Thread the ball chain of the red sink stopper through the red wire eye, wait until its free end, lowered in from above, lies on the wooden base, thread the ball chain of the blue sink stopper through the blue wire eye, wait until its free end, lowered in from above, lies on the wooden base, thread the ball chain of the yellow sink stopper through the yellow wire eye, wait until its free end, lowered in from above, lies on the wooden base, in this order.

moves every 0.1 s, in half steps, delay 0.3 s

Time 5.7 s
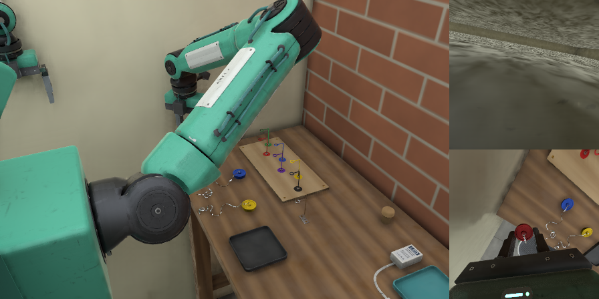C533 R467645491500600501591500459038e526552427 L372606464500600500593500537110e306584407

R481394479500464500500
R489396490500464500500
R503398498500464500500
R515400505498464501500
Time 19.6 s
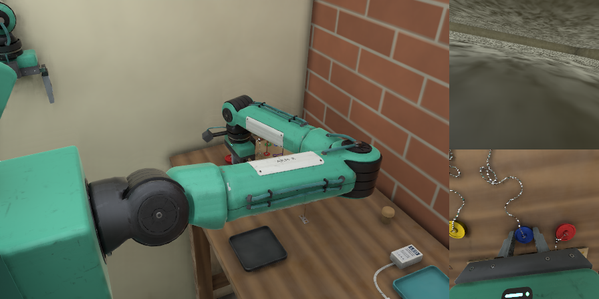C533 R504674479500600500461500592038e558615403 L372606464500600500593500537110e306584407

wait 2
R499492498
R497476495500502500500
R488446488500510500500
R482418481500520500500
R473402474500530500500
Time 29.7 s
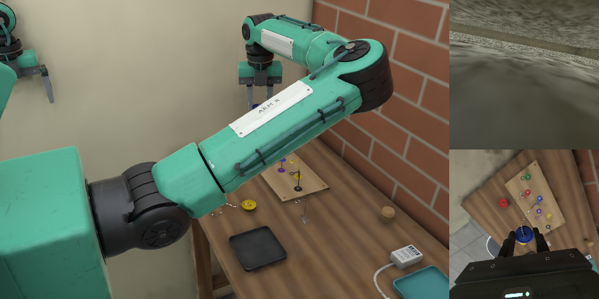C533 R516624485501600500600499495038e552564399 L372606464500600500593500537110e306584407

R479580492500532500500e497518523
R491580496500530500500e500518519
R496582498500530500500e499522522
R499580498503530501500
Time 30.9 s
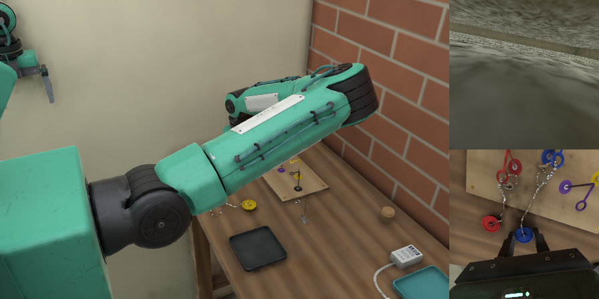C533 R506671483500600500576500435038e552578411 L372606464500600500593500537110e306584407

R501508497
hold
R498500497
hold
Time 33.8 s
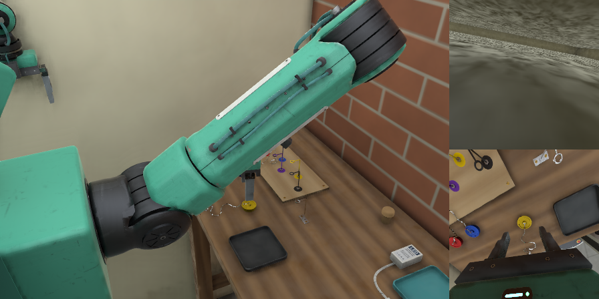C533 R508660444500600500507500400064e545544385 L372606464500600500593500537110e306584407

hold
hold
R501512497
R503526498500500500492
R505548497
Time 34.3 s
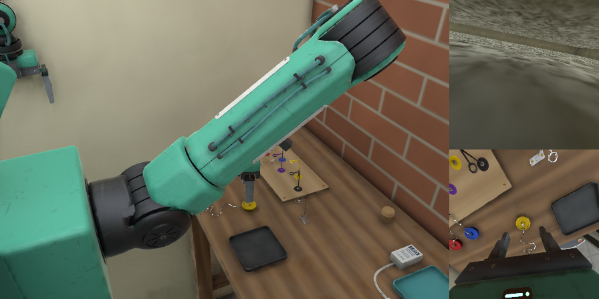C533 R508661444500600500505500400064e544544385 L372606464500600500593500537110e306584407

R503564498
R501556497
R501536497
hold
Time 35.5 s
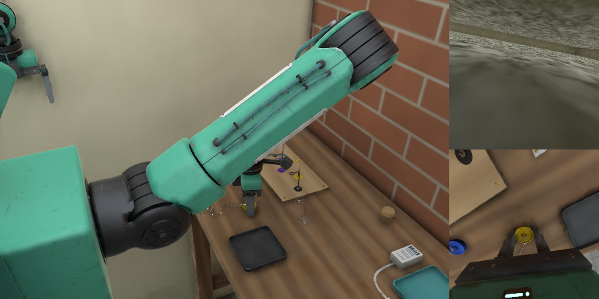C533 R509674443500600500505500400038e547551393 L372606464500600500593500537110e306584407

R499500498500500500504
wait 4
R498490497
R495476496
R486446499502492499500
R475420501500484500500
R466404501500476500500
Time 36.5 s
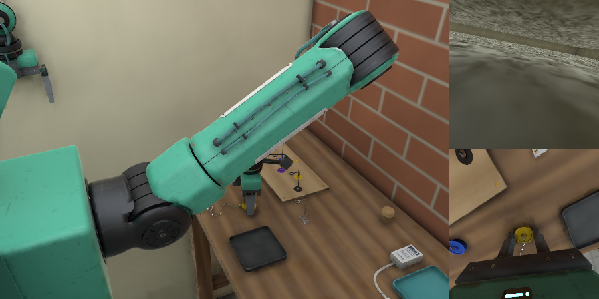C533 R509674443500600500505500400038e547551393 L372606464500600500593500537110e306584407

R459400501500472500500
R454396501500470500500
R453398502498468501500
R451398503498468501500e494486474
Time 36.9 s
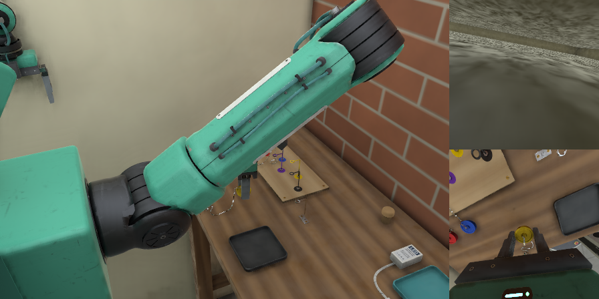C533 R505658444500600500516500401038e544544385 L372606464500600500593500537110e306584407

R451396503500468500500
R454396501500470500500
R460394503498468501500e513514495
R474398504498468501500e523530503
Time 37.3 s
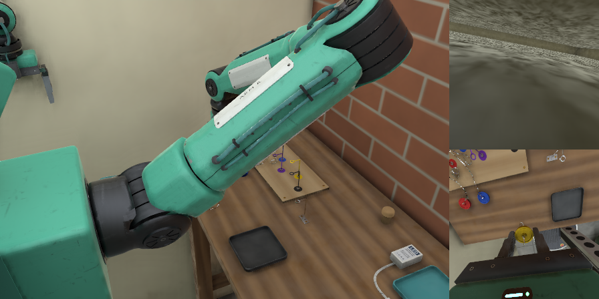C533 R495636445500600500538500407038e543540377 L372606464500600500593500537110e306584407

R490398506498470501500e517522501
R504398511500470500500e506506499
R516398516500468500500e502500499
R530412519500468500500
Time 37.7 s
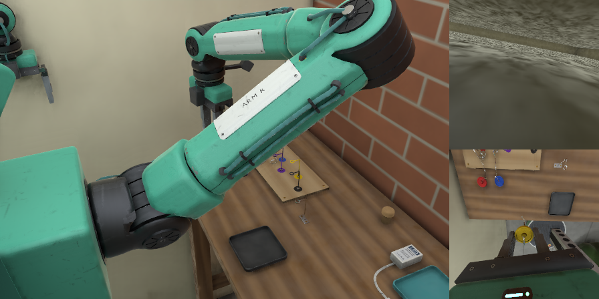C533 R487614446500600500558500419038e544542375 L372606464500600500593500537110e306584407

R540430525500470500500
R553460531500470500500e504506507
R563484535500470500500e511514510
R573496538500470500500
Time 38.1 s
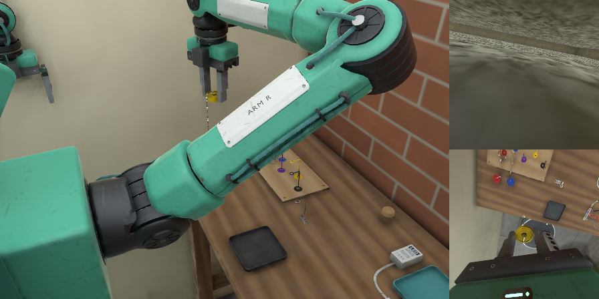C533 R490593449500600500575500434038e546543374 L372606464500600500593500537110e306584407

R581500543502468499500
R588504546501468497500
R590502547501470497500e507518519
R586502544499470498500e500506516
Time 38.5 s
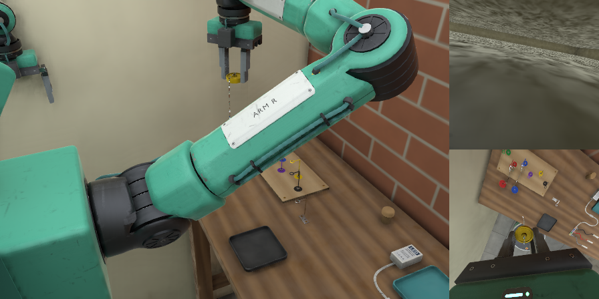C533 R503587456499600500588501453038e549548376 L372606464500600500593500537110e306584407

R583500542502472499500e491490512
R576502539502478499500e492490514
R568500532501486497500e495500519
R557502526501492497500e499506522
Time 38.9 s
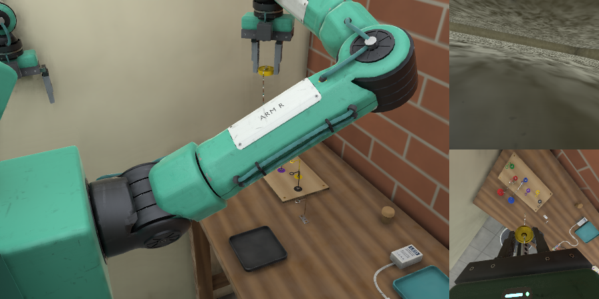C533 R522587466499600499597500474038e551553381 L372606464500600500593500537110e306584407

R548502523
R537500515
R526500508
R514500504
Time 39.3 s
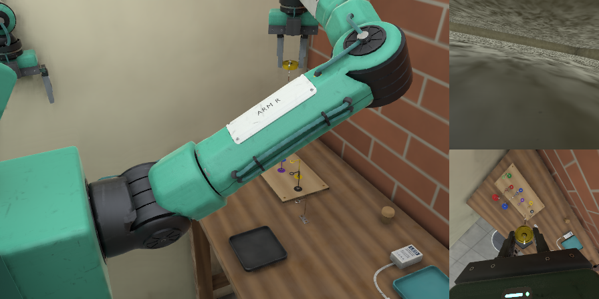C533 R537587474500600500599500486038e550553384 L372606464500600500593500537110e306584407

R504500500
hold
hold
hold
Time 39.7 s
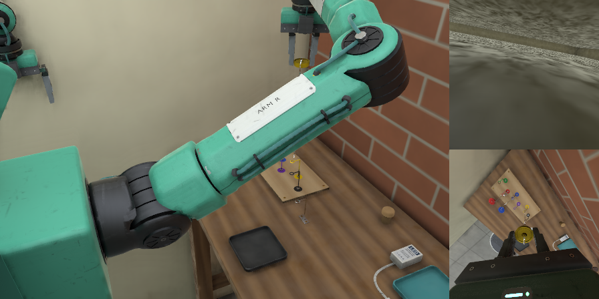C533 R543587477500600500599500486038e551554386 L372606464500600500593500537110e306584407

hold
hold
hold
hold
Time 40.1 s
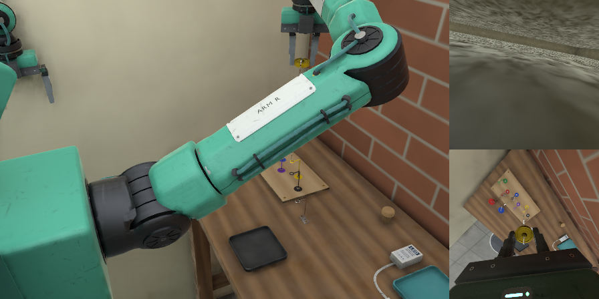C533 R543587477500600500599500486038e551554386 L372606464500600500593500537110e306584407

hold
hold
hold
hold
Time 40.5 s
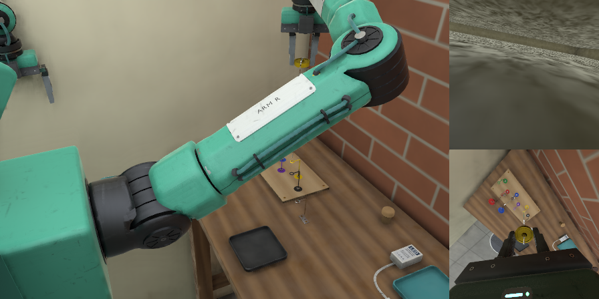C533 R543587477500600500599500486038e551554386 L372606464500600500593500537110e306584407

hold
hold
hold
hold
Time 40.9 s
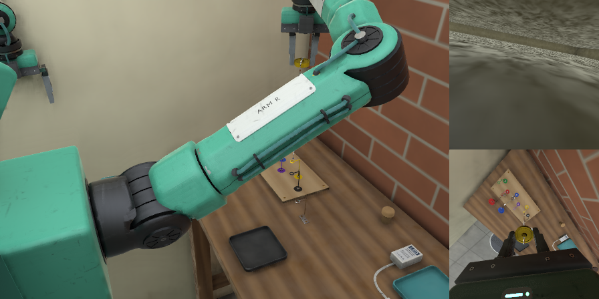C533 R543587477500600500599500486038e551554386 L372606464500600500593500537110e306584407

hold
hold
hold
hold
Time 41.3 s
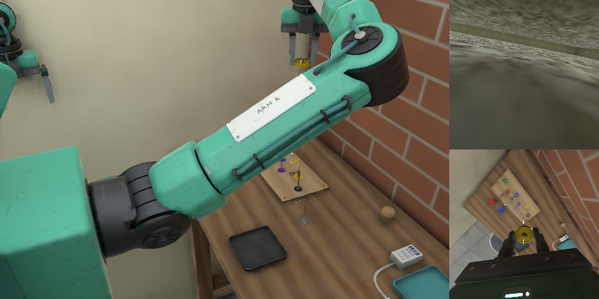C533 R543587477500600500599500486038e551554386 L372606464500600500593500537110e306584407

hold
hold
hold
hold
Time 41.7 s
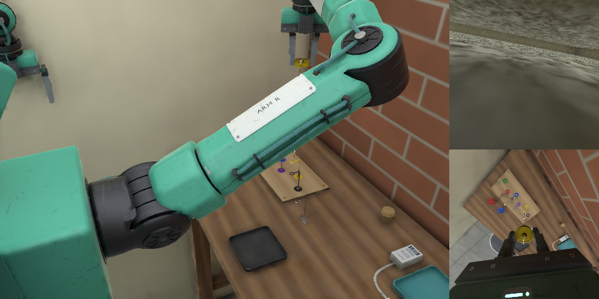C533 R543587477500600500599500486038e551554386 L372606464500600500593500537110e306584407

hold
hold
hold
hold
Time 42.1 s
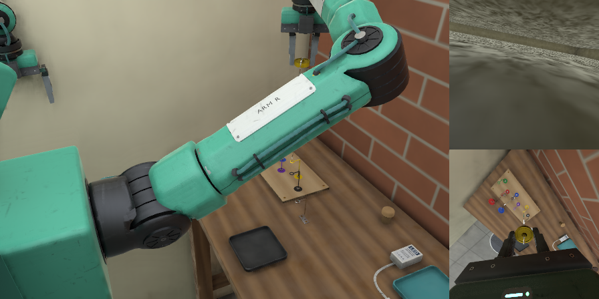C533 R543587477500600500599500486038e551554386 L372606464500600500593500537110e306584407

hold
R501504497
R502506499
R500508500
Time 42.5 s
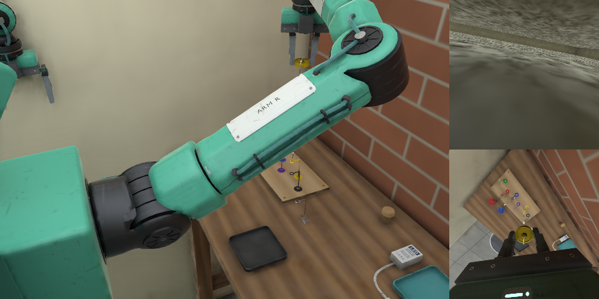C533 R543587477500600500599500486038e551554386 L372606464500600500593500537110e306584407

R499508498
R498514497
R498516497
R499518498
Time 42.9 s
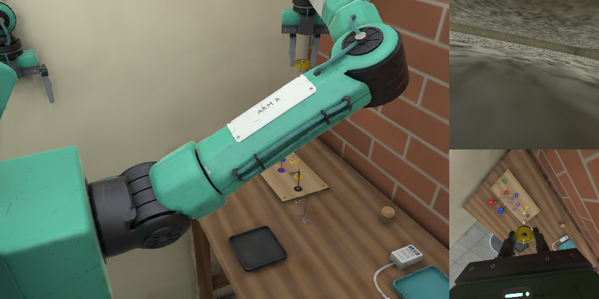C533 R543588477500600500599500486038e551554387 L372606464500600500593500537110e306584407

R499518498
R499512498
R501512497
R500550496
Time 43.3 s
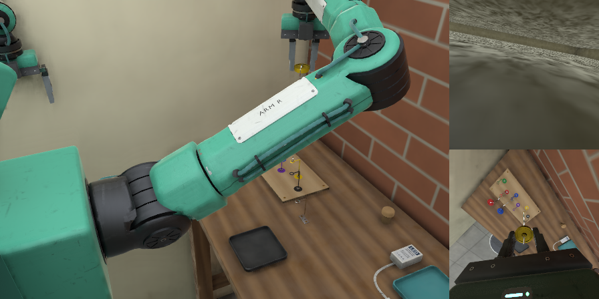C533 R543591477500600500599500486038e552556387 L372606464500600500593500537110e306584407

R497586495e517530493
R498572497
R498534497
R498522497
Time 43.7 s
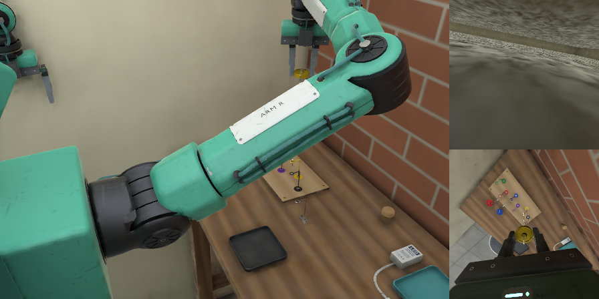C533 R543597477500600500599500486038e553559386 L372606464500600500593500537110e306584407

R498528497
R501532497
R499530498
R498520497
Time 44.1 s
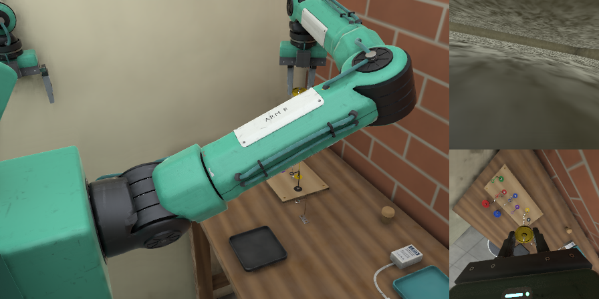C533 R543608477500600500599500486038e555562385 L372606464500600500593500537110e306584407

hold
hold
hold
hold
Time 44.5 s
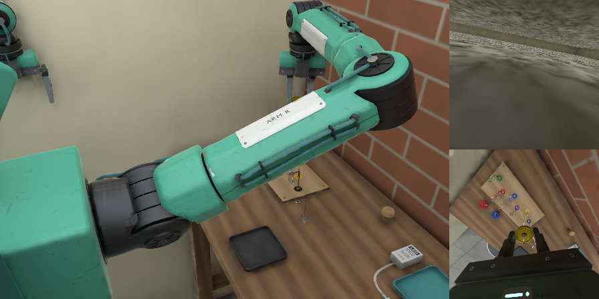C533 R543614477500600500599500486038e556564385 L372606464500600500593500537110e306584407

hold
hold
hold
hold
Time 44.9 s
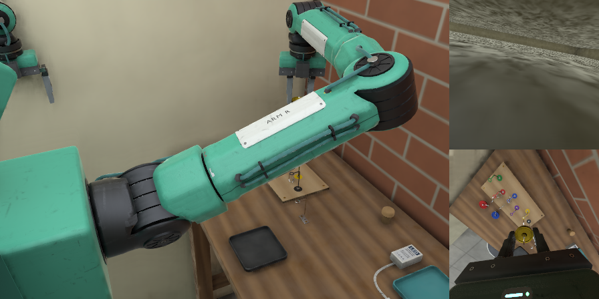C533 R543614477500600500599500486038e556564385 L372606464500600500593500537110e306584407

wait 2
R496500493500494500500
R489500490500486500500
R476504484500476500500
R462510476500466500500
R448524468501460502500
R440540461501460502500
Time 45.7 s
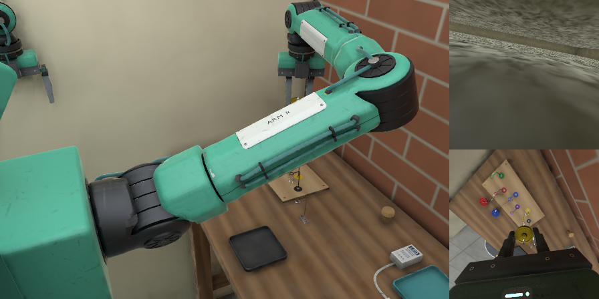C533 R543614477500600500600500491038e556564385 L372606464500600500593500537110e306584407

R435560457500460500500
R435572457500460500500
R437580460498462501500
R442582465498462501500
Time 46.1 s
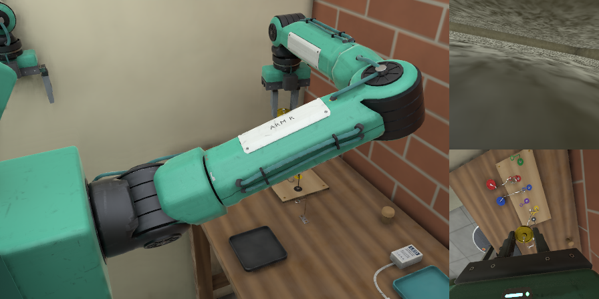C533 R531620470500600500598500521038e557566381 L372606464500600500593500537110e306584407

R455582471500460500500
R469578479501460502500
R483580487501460502500
R493582492500460500500
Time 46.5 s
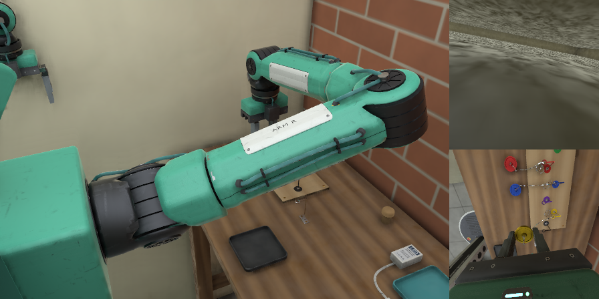C533 R518638462500600500587500549038e559569380 L372606464500600500593500537110e306584407

R498580497500462500500
R498580497500462500500
R501572497500460500500
R499562498500460500500
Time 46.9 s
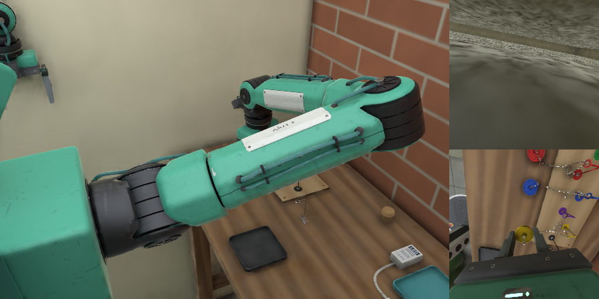C533 R516655461500600500570500572038e560573383 L372606464500600500593500537110e306584407

R499546498502464499500
R499530498502468499500
R500518496501478502500
R501514497
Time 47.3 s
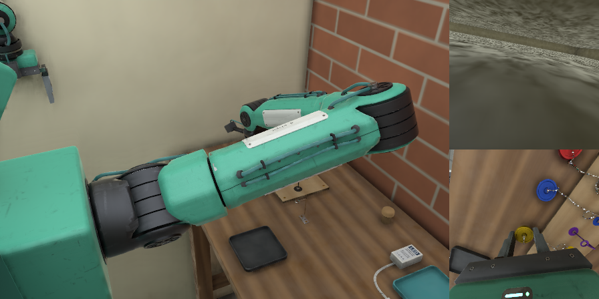C533 R516668461500600499549501587038e560577388 L372606464500600500593500537110e306584407

R501510497
R499508498
hold
R499502498
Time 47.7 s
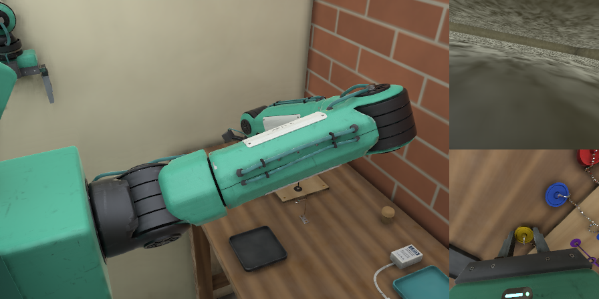C533 R516673461499600500534500594038e560578389 L372606464500600500593500537110e306584407

hold
hold
R499500498502500499526
hold
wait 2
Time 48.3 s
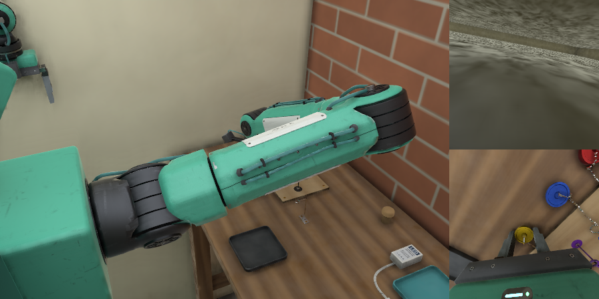C533 R516674461499600500535500594038e560579390 L372606464500600500593500537110e306584407

R499496498
R498488497
R498468497
R501442497
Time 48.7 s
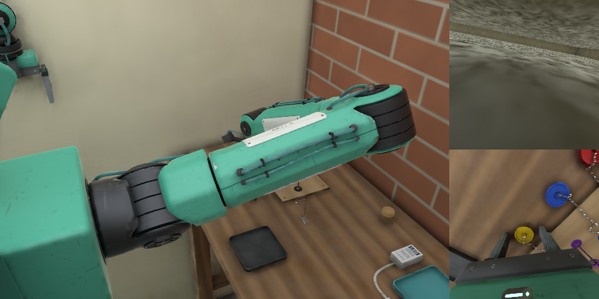C533 R516674461500600501535500594064e560579390 L372606464500600500593500537110e306584407

R499420498500498500540
R499404498500500500540
R499398498497500499538
R499396498
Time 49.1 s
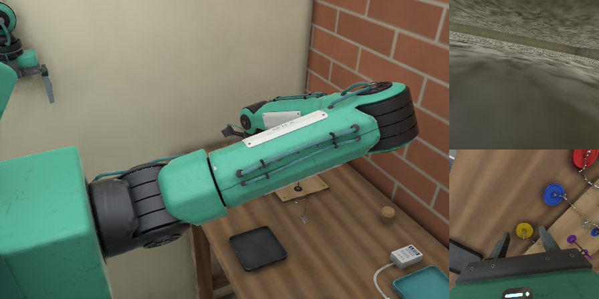C533 R516667461500600501535499594064e560576387 L372606464500600500593500537110e306584407

R499404498500500500500
R499410498
R499430498
R499458498
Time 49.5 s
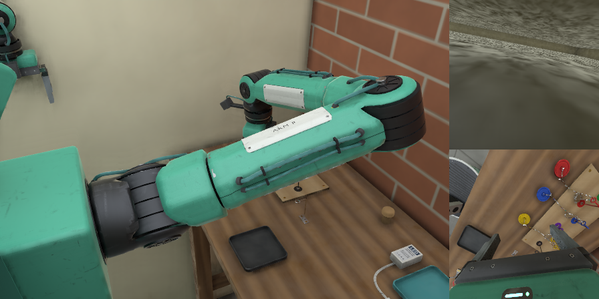C533 R516649461500600500534500594110e560572381 L372606464500600500593500537110e306584407

R499482498
hold
hold
hold
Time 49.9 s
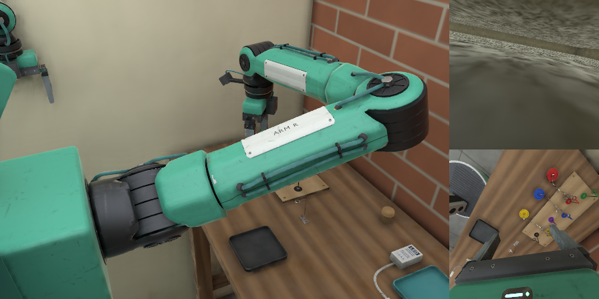C533 R515631461500600500534500594110e559570379 L372606464500600500593500537110e306584407

hold
hold
hold
hold
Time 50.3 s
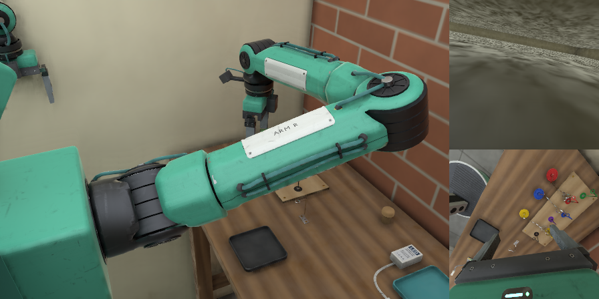C533 R516630461500600500534500594110e559570379 L372606464500600500593500537110e306584407

hold
hold
hold
hold
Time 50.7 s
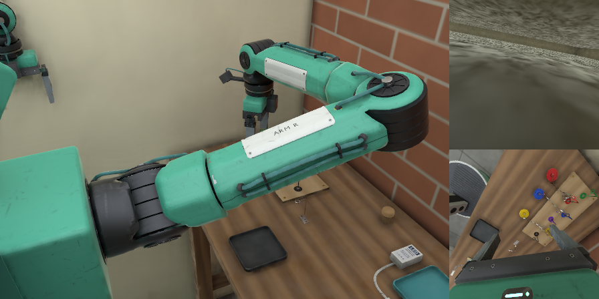C533 R516631461500600500534500594110e559570379 L372606464500600500593500537110e306584407

hold
hold
hold
hold
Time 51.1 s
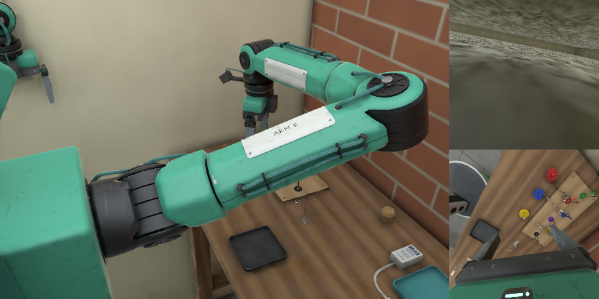C533 R516631461500600500534500594110e559570379 L372606464500600500593500537110e306584407

hold
hold
